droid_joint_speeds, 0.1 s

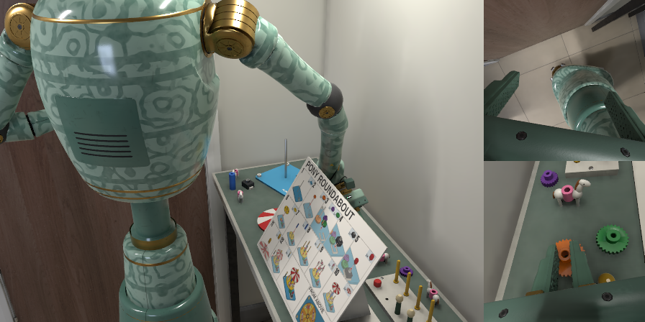R joints 37 43 -107 47 92 -82 8, 171 -554 31, -56 -50 -66, -67 74 1, 15. L joints -11 37 -37 130 46 -105 -104, 236 198 177, 21 -3 -98, -12 -99 0, 110. Torso joints 554. Base. Camera -1016 -500 866, 86 21 -46, 22 -98 -4

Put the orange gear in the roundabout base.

[0.33, 0.35, -0.13, 0.96, -0.20, -0.46, 0.58, 0.93, 0.00, 0.00, 0.00, 0.00, 0.00, 0.01, 0.00, 0.00, 0.000, 0.000, 0.000, 0.00]
